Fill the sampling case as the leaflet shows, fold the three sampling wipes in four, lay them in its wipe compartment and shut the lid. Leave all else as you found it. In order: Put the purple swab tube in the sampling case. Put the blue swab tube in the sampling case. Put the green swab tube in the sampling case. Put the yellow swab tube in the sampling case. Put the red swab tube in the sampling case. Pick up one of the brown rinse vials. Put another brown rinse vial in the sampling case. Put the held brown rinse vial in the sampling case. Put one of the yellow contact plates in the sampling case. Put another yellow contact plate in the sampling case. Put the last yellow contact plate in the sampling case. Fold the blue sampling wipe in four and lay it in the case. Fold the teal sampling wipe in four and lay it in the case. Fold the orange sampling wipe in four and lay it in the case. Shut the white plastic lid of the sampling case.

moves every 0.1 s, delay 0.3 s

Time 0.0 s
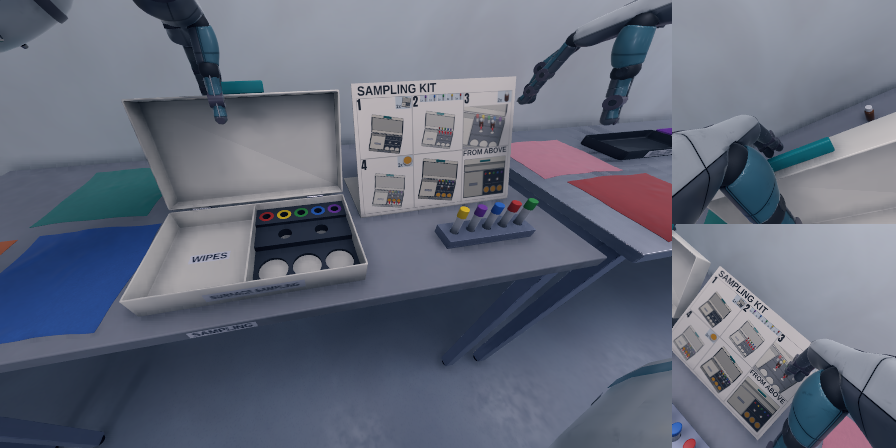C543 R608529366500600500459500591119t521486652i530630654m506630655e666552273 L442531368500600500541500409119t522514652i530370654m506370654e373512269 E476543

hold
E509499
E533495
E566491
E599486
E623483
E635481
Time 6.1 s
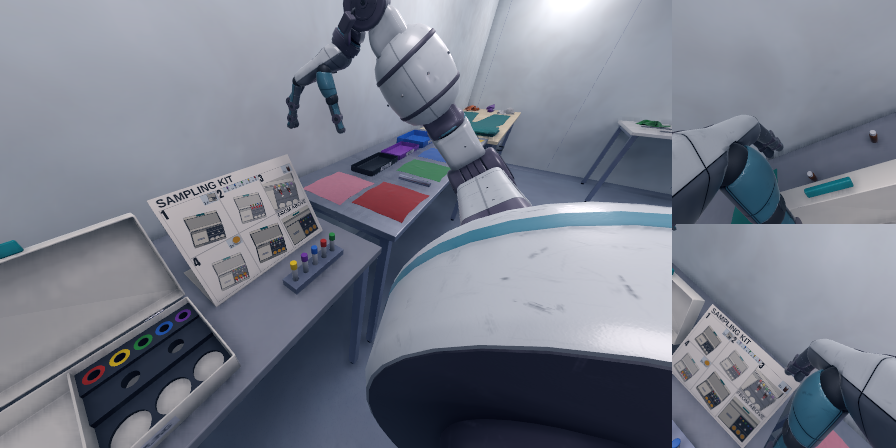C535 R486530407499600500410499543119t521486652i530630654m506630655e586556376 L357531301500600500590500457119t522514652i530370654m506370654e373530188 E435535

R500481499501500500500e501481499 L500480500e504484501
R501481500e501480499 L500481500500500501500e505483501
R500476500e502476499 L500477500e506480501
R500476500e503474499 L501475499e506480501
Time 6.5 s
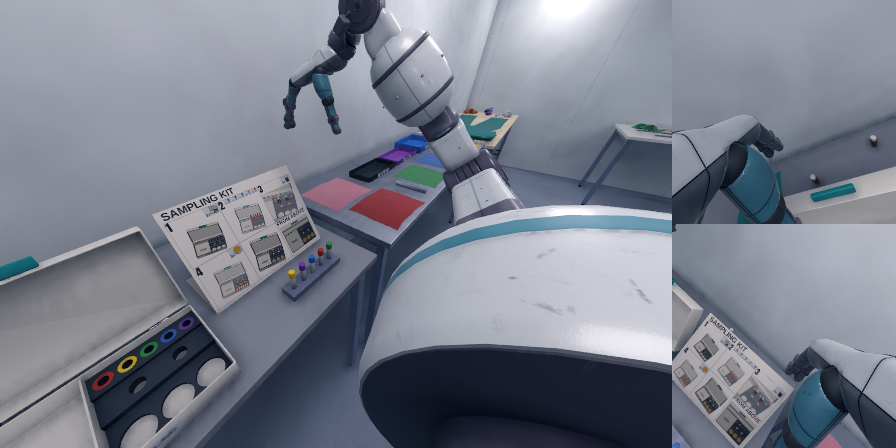C535 R483530408499600500410499543119t521486652i530630654m506630655e584556377 L355531302500600500590500457119t522514652i530370654m506370654e372533190 E435535

R501479500e503478499 L501479499e506482501
R501482500e503481498 L500482500e507484501
R500480500e504478498 L500480501e508482501
R500480500e505476498 L500480501e509481500
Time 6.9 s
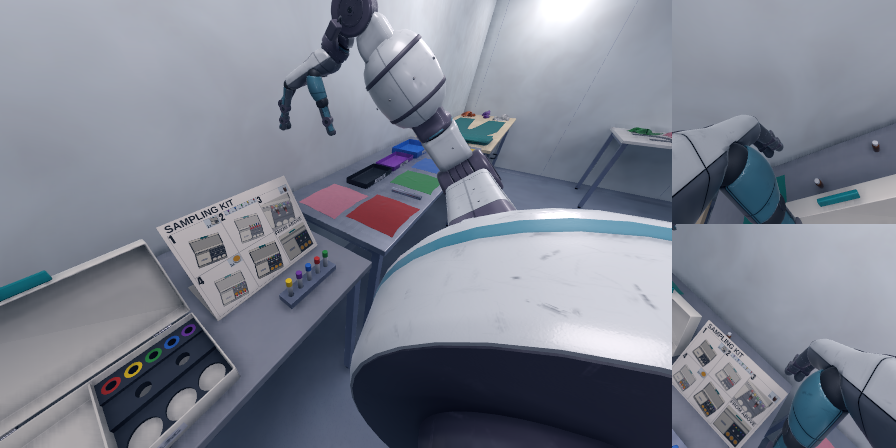C535 R479532410499600501410499543119t521486652i530630654m506630655e581557378 L351532304499600500590501457119t522514652i530370654m506370654e371535193 E435535

R500481499e505476497 L500483499e510484500
R500481499e506475497 L500482499e512484500
R499484500e508475496 L499485500e513485500
R498491501e508479496 L499493501500500499500e513490500
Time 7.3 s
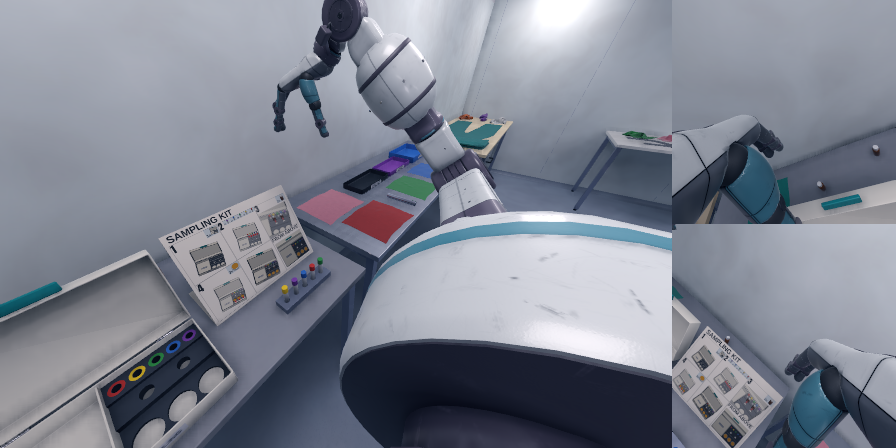C535 R474534412499600501410499543119t521486652i530630654m506630655e578557380 L346534306499600500590501456119t522514652i530370654m506370654e369538195 E435535

R498496501 Le509498503
R498500502499500499500 L498503502
R498503501 L497506501499500499500e501508504
Re496504501 L498499500
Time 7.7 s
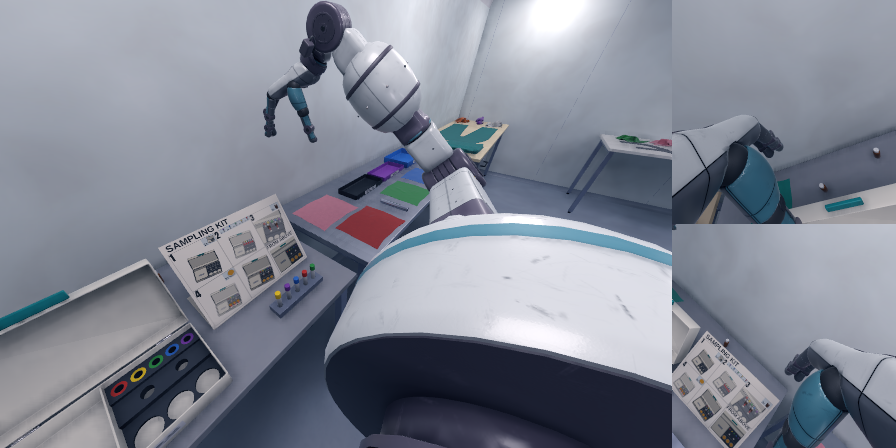C535 R466539416499600501410499543119t521486652i530630654m506630655e573558382 L337540310500600500590500457119t522514652i530370654m506370654e366544200 E435535

hold
hold
hold
R501499500 E509502
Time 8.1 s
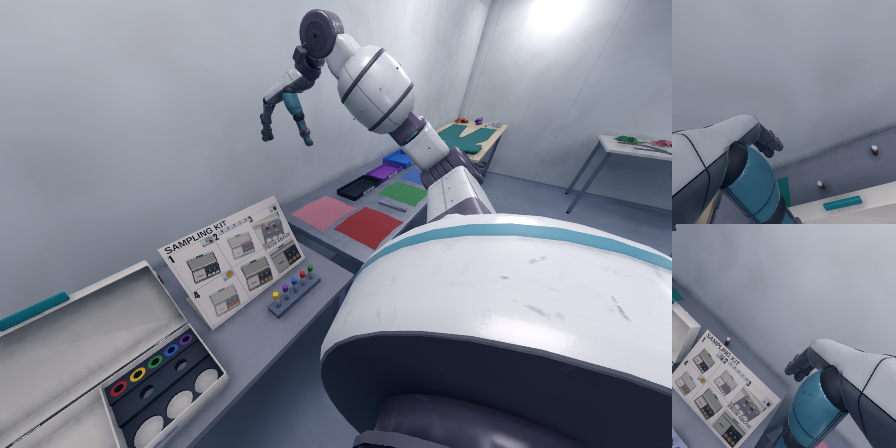C535 R464541417500600500410500543119t521486652i530630654m506630655e572559382 L336542311501600499590499457119t522514652i530370654m506370654e366547201 E435535

E533509
E567519
E600529
E623536
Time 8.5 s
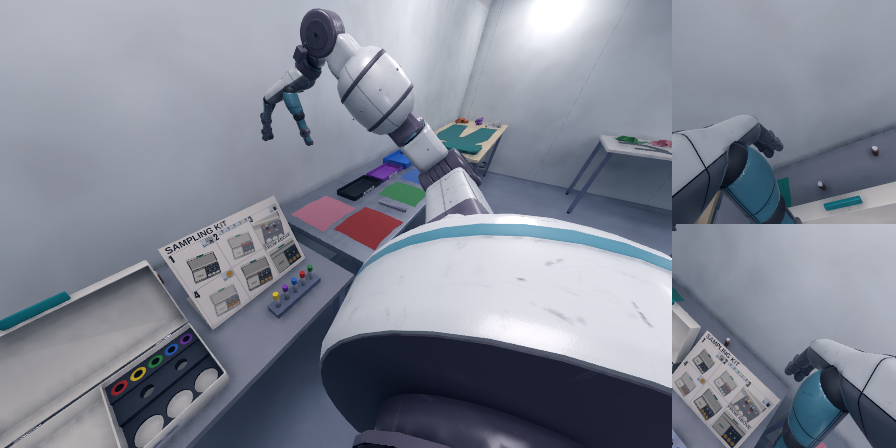C535 R468540417500600500411500545119t521486652i530630654m506630655e574559381 L338542314501600499589499455119t522514652i530370654m506370654e365547204 E436535

E631539
E624537
E601530
E567520
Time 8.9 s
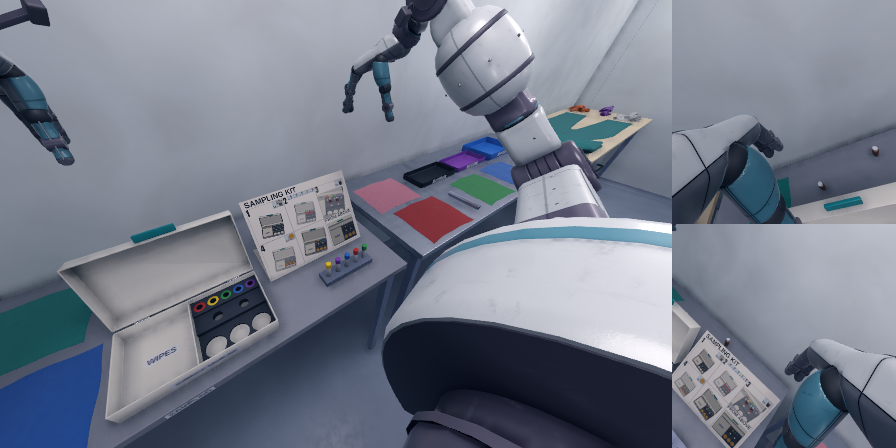C542 R549538414500600500437500578119t521486652i530630654m506630655e631556337 L388539373500600499563499422119t522514652i530370654m506370654e368544262 E461542

hold
R500499500
hold
hold
